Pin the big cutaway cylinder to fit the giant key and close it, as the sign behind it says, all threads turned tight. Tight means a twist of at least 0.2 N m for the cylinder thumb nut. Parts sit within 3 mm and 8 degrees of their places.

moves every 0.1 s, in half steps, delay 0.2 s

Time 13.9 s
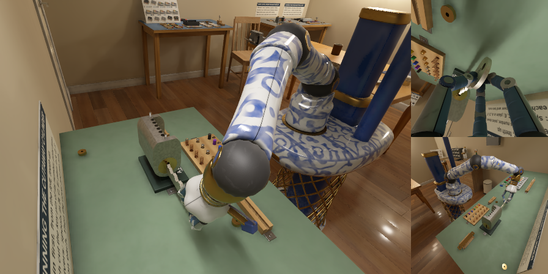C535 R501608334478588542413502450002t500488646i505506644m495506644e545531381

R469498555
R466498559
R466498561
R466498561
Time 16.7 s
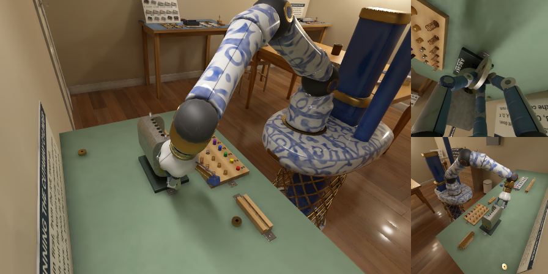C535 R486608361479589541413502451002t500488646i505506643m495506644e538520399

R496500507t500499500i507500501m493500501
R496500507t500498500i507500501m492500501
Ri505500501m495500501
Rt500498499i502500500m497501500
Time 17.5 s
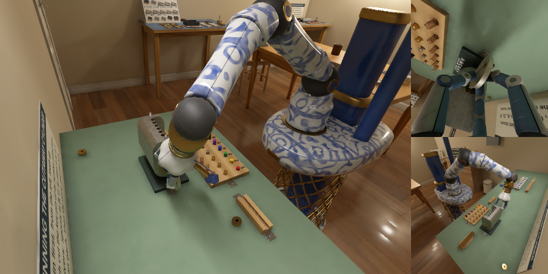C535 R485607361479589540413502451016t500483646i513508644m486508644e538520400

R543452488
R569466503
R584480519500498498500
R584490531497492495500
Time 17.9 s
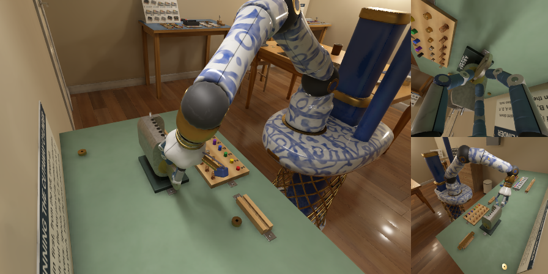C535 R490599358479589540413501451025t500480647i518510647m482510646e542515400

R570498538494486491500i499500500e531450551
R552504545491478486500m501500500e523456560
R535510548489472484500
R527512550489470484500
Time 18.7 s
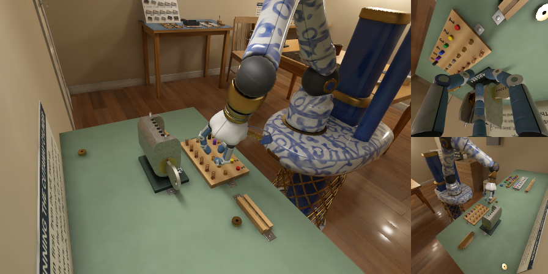C535 R514599373482595524431505428024t500480647i517510647m483510646e555495420

R523512549487468483500
R523512549487468483500
R521512547487470483500
R520512543489472486500e509496547
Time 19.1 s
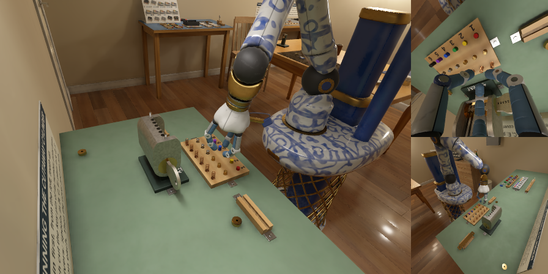C535 R519602383489599512450505413024t500480647i517510647m483510646e561491431

R518510534490476488500
R511506525494484491500
R506502513497492493500
hold
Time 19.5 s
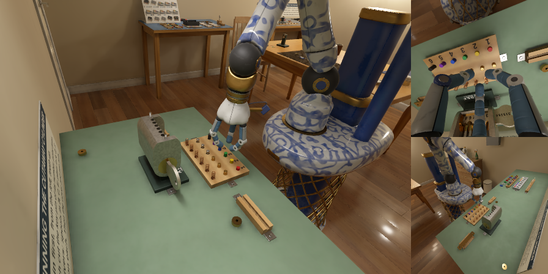C535 R523604392497600502469501405024t500480647i517510647m483510646e564489440

hold
R500500500
hold
Rt500497501i502501501m498501501
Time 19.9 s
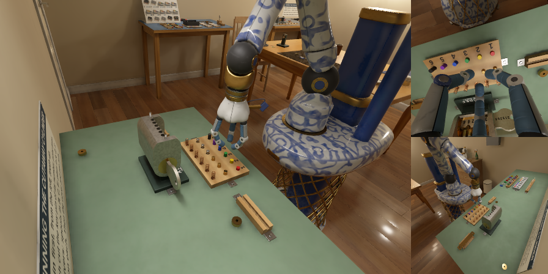C535 R524605394500600500472500404024t500480647i517510647m483510646e564489442

Rt500484505i514508505m486508505
Rt500464505i533519505m467519505
Rt500452501i545526500m455526501
Rt500458496i540523495m460523496
Rt500473494m476514494
Rt500486496
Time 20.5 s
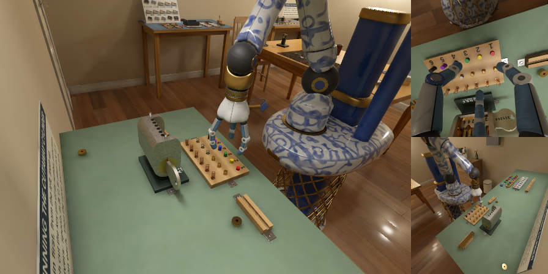C535 R524605394500600500472500404109t500437652i554531652m446532652e564490442

Rt500493498
hold
Rt500500499
R502502502500498500500t500507500i496498500m504497500
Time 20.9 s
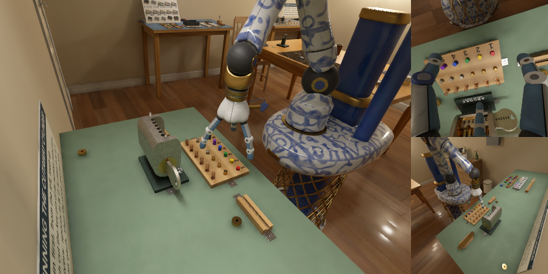C535 R524605394500600500472500404142t500417647i571541647m430541647e564490442

R501504504t500513500i491495500m509494500
R501506506500498500500t500512500i490494500m510494500
R500508508500498500500t500510500i491495500m509495500
R500508508500498500500t500506500i491495500m509495500
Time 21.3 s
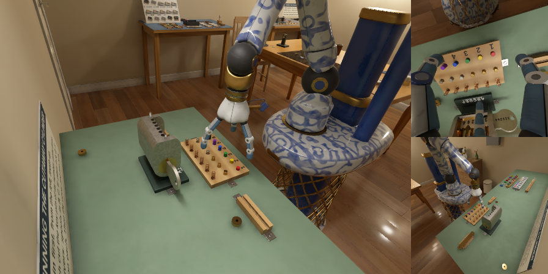C535 R524605394500600500473500404136t500424647i566538647m434538647e564490442

R500506508500498500500t500505500i491495500m509495500
R500506508500496500500t500505500i491495500m509495500
R500508508t500506500i491495500m509495500
R500508508500498500500t500507500i491495500m510494500
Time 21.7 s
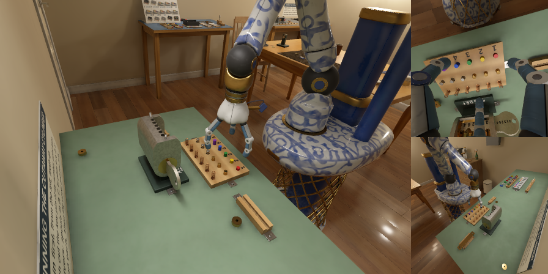C535 R524607396500600500475501403111t500435647i554532647m446531647e563490442

R500506508500498500500t500508500i491495500m510494500
R500506508500496500500t500508500i491494498m510494497
R501508506t500508500i490494494m510494492
R501508506498498502500t500508500i490494490m510494489
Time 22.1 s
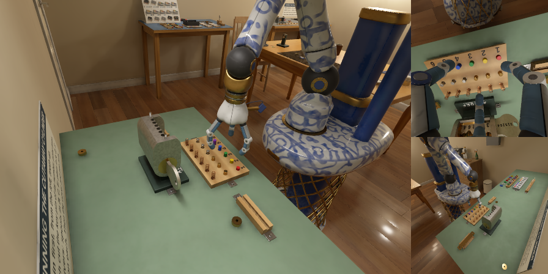C535 R524608397500600500477500403088t500443647i544526647m457525647e563490443

R500506508498498502500t500509498i489494488m510494489
R500506508500496500500t500511493i490494491m510495493
R500508508t500512489i491495495m509495496
R500508508500498500500t500512489i492495499m509495499
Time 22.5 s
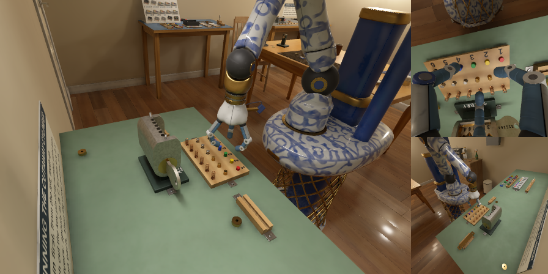C535 R525610399500600499479499402060t500454646i530517637m471517636e563490444

R500506508500498500500t500511493i491495500m505497500
R500506508500496500500t500508496i496497500m504497500
R501508506t500506499i495497500m504498500
R500508508500498500500t500505500m503498500
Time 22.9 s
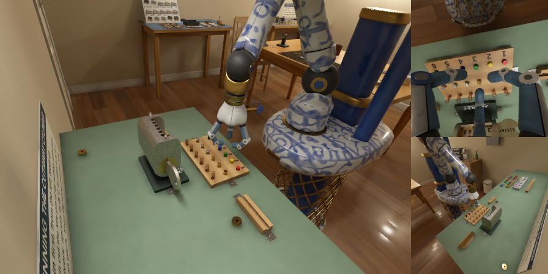C535 R525612401500600500481500402032t500471634i518511633m481511633e562491445

R500506508500498500500t500504500
R499512506500498500500t500507500
R500522502
R500534500t500501499i498499499m502499499
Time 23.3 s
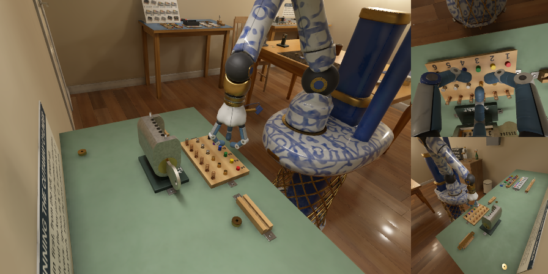C535 R525613402500600500483500401023t500477633i515509633m484509633e561491445

R502544500t500502500i500500499m501500500
R502546500
R500536500i501501500m499500500
R500522500
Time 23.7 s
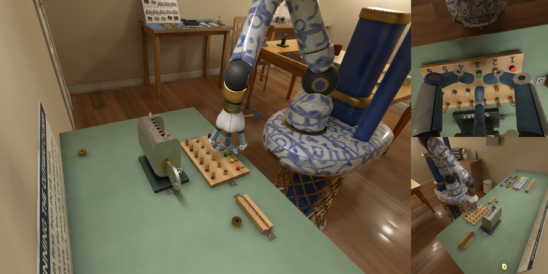C535 R525621403500600500483500401018t500482633i514508632m486509632e553495444

R500510500
hold
hold
Rm500501501
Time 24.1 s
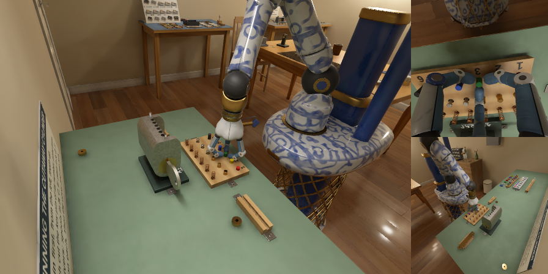C535 R525626403500600500483500401018t500483633i515509632m485508632e551497442

hold
R500498500
Rm500501500
R498498500t500505500i497498501m504498500
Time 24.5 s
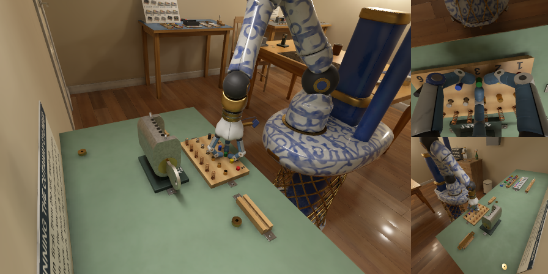C535 R525626403500600500483500401018t500483633i515509632m485508633e551497442

Ri496498501m505497500
Rt500505500i496497500
Rt500505500i495497500m505497500
Rt500500499i497498499m501500499
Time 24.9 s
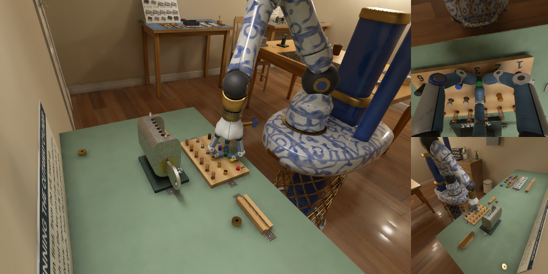C535 R525625403500600500483500401012t500486633i513508633m488507633e551496443

Rt500502498i496498497m504498497
Rt500505495i492496493m508495493
Rt500508494i489494491m511494491
R502494500m510494492
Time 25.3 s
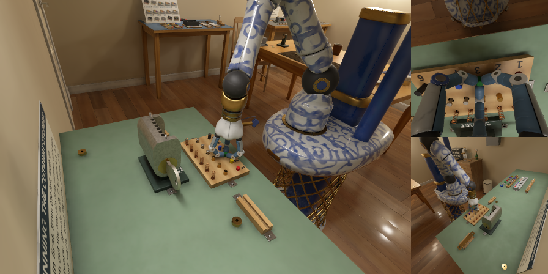C535 R525625403500600500483500401008t500488633i511506633m489506633e551496443

R502478500i491495493
R498460500500498500500t500507496
R493446496500496500500
R480436488500492500500e529484518
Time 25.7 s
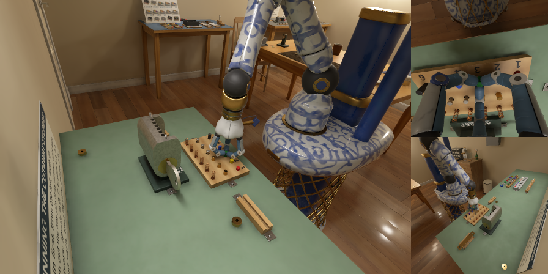C535 R525623403500600500483500401006t500489632i510505632m491505632e553495443

R460430476500486500500
R441430466500480500500
R432430460500476498500
R432430460500476498500
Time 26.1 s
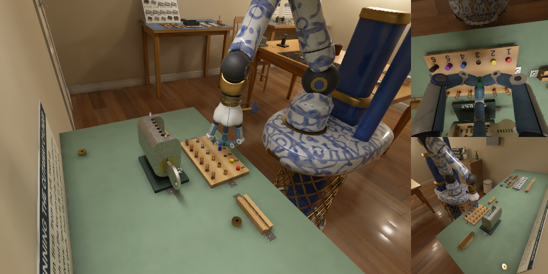C535 R520610400499600500489500401006t500489632i510505632m491505632e559492446

R430428460500476500500
R431428458500476500500
R431430458500476500500
R427434455500476500500
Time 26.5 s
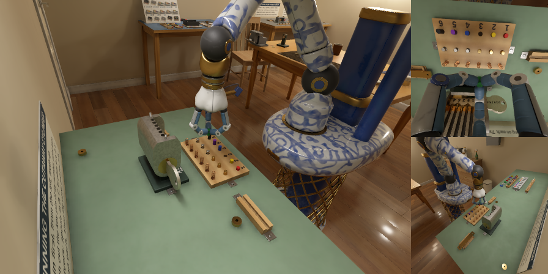C535 R506595392500600500507500400006t500489632i510505632m491505632e554495446

R421448454500482502500e442544472
R419468454500488502500
R425488459
R439502466
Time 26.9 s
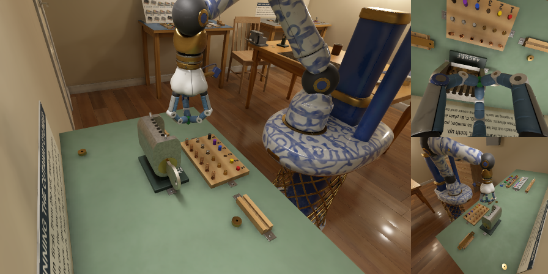C535 R491581383501600500522500403006t500489632i510505632m491505632e544502442

R461514478
R482518488
R493514496
R498508500
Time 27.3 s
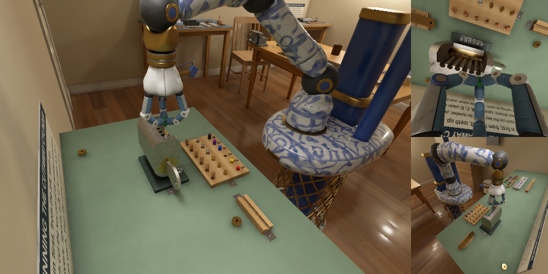C535 R479581376501600500525500403006t500489632i510505632m490505632e535511434

hold
hold
hold
R500500500
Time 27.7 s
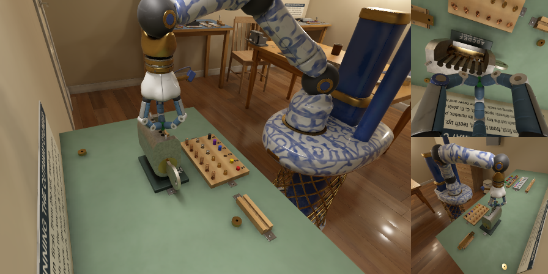C535 R478583375500600500525500403006t500489632i510505632m491505632e534512434

R500502500
R500504502
R500508502
R500508502
R500510500
R500510500
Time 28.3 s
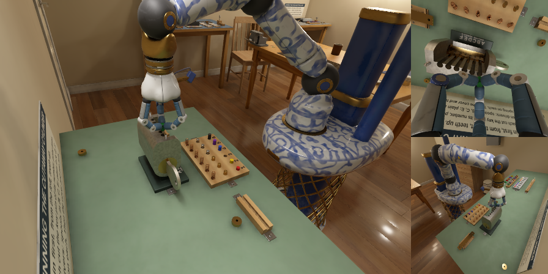C535 R478584376500600500525500403006t500489632i510505632m491505632e534512434

R500510500t500507495i491495494m509494494
R500508500
R500510500
R500510500
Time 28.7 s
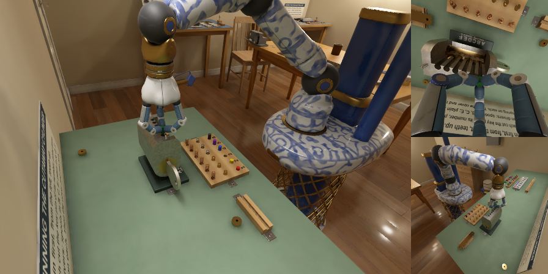C535 R478586376500600500525500403006t500489632i510505632m490505632e533512434

R500510500
R500508500t500504497i494497496m505496496
R500506500t500501499i499499499m501499499
Rt500499500i501500500m499500500
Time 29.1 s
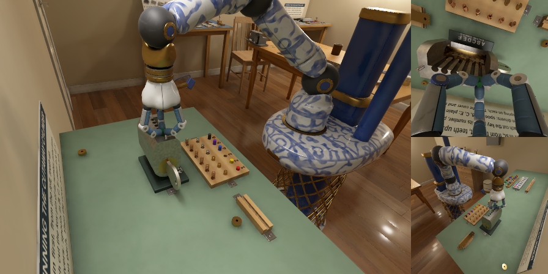C535 R478588376500600500525500403006t500489632i510505632m491505632e533513434

R500502500t500498500i501501500m499501500
R500502500t500498500i501501500m499501500
Rt500498500i502501500m498501500
Rt500497500i503502500m496502500
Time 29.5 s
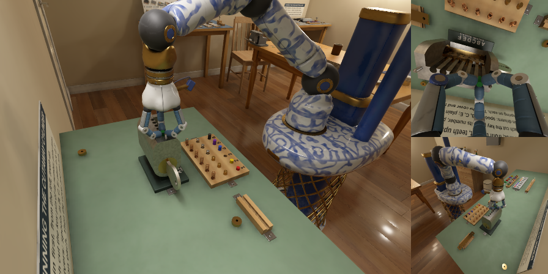C535 R478589375500600500525500403009t500487632i512506632m489506632e533513434

Rm496502500
Rm498501500
hold
hold
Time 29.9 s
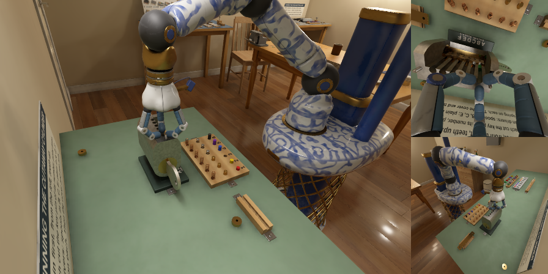C535 R478589375500600500525500403016t500484632i514508632m486507632e533513434

hold
hold
hold
R504484503
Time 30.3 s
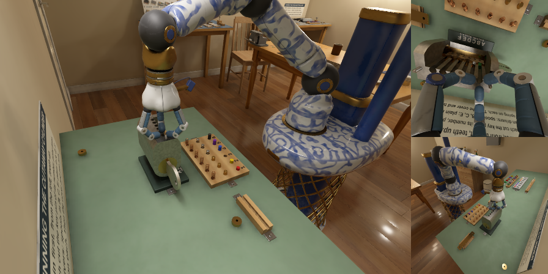C535 R478589375500600500525500403017t500484632i515508632m486508632e533513434

R507472504
R524474513
R544490525t500499500m500501500
R570508536500504500500e544456543
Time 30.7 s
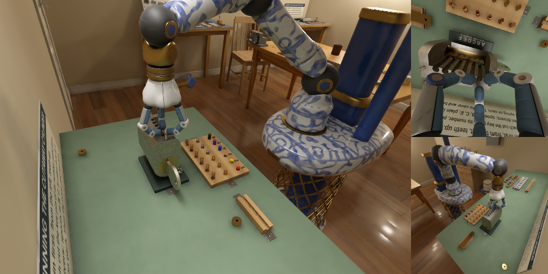C535 R478586376500600500525500403017t500484632i515508632m486508632e534512434

R590522540500510498500e554452545
R594536531500520498500e553456529
R588546519500530498500
R582554510500536498500
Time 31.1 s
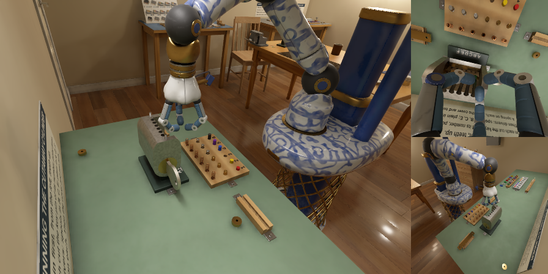C535 R492587382500600500521500402018t500483632i515508632m486509632e543503442

R580554508500538498500
R578554507500538498500
R580554508500538500500
R578554505500538500500
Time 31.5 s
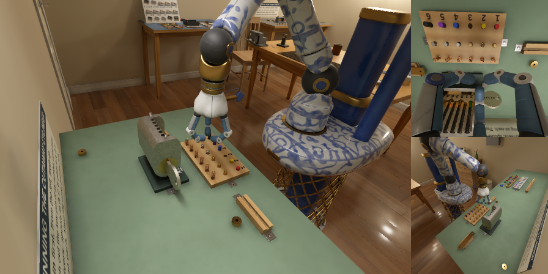C535 R509598385500600500497500400018t500483632i515508632m486509632e552496442

R576552507500538500500
R564552505500532498500
R552552504500524498500
R530554502500514500500
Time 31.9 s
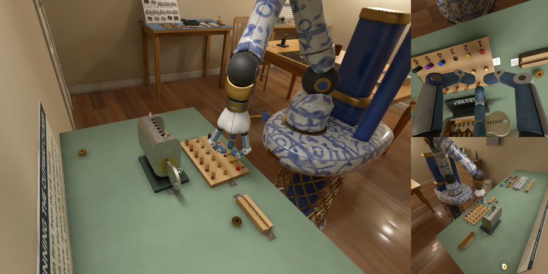C535 R526610386499600500470500405018t500483632i515508632m486509632e558492437

R514554503500506500500
R504546501
R500534500
R500518500
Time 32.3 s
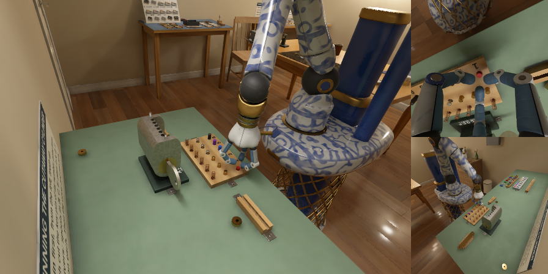C535 R534621387500600500458500409018t500483632i515508632m486509632e555494432

hold
hold
hold
hold
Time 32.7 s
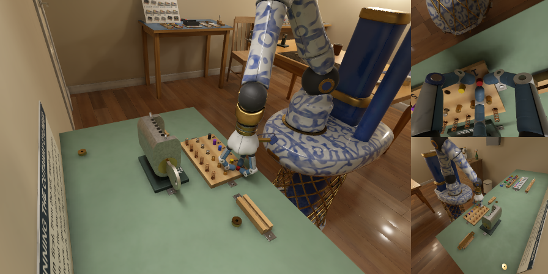C535 R534626387500600500458500409018t500483632i515508632m486509632e552496429

Rt500503500i498499500m502499500
Rt500505500i496498500m504498500
hold
Rt500504500i496498500m504497500
Rt500504500i496498500m504497500
Rt500500499i499499499m501499499
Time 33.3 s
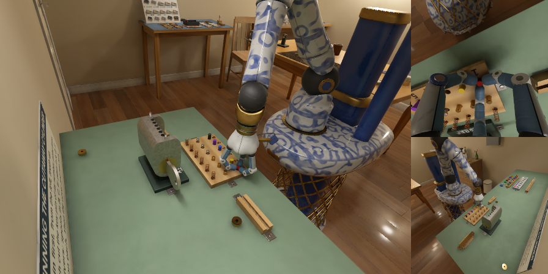C535 R534626387500600500458500409010t500487632i512507632m489507632e552496429

Rt500503497i495497496m505497496
Rt500506495i491495492m509495492
R500496500t500507495i490495492m510495492
R500482500t500506496i491495493m509495493
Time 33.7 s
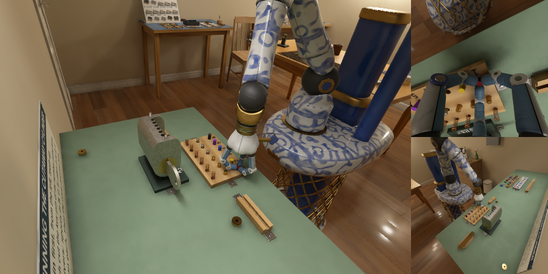C535 R534626387500600500458500409007t500488632i510506632m490506632e552496429

R498464500i491495494m509495494e520486522
R490448500e526482532
R478436500500496500500
R451432499500490500500
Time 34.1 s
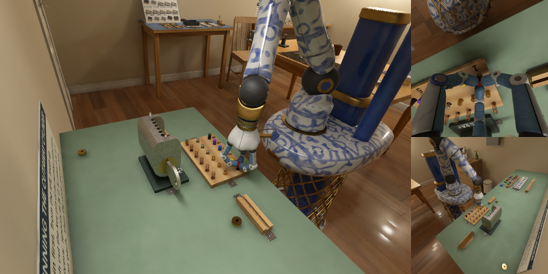C535 R533621387500600500458500409006t500489631i510506631m490506631e554494432

R427434498498486500500
R411434499498482498500
R409434498500482498500
R409432498500482500500
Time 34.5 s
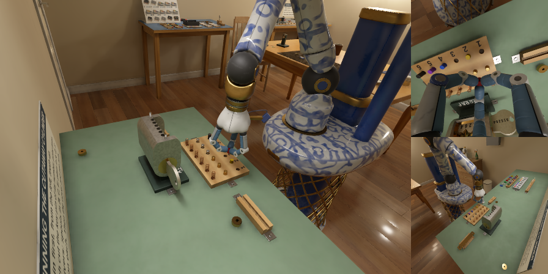C535 R522607387500600499465499406006t500489631i510505631m490505631e558492438

R409432498500482500500
R409432498500482500500
R407438494500482502500e455532503
R403450485500486502500
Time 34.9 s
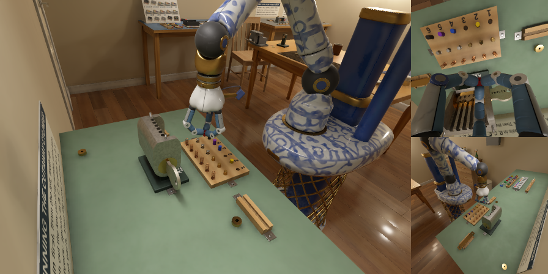C535 R501591387501600499479499402006t500489631i510505631m490505631e551496442

R401466474500490502500
R415486465
R435502467502498500500
R460514478
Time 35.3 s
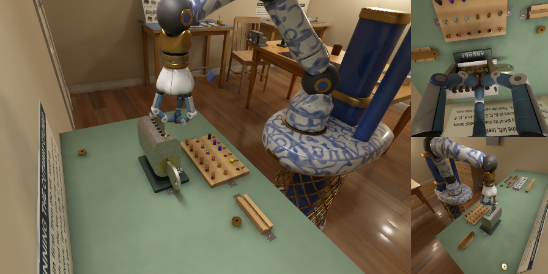C535 R483583383501600499487499401006t500489631i510505631m490505631e542503440

R480522490
R494516497
hold
R500500500500500502500
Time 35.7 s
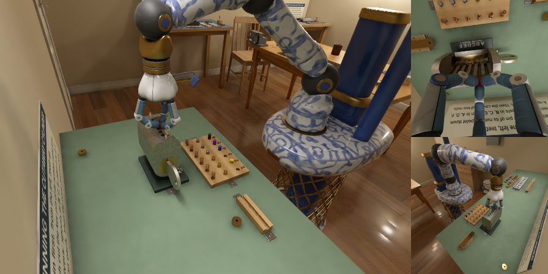C535 R476586379501600500488500401006t500489631i510505631m490505631e535511434

hold
hold
hold
R500504500
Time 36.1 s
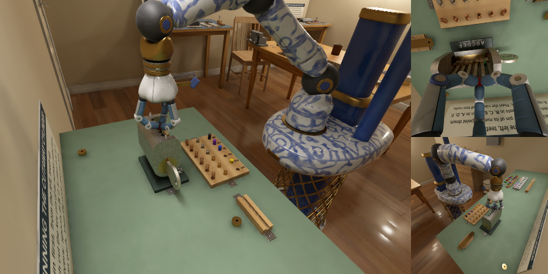C535 R476586379500600500488500401006t500489631i510505631m490505631e535511434

R500508500
R500512500
R500510500t500504497i494495495m507497495
R500508500t500501499i498498498m503499498
Rt500499500i500501500m499500500
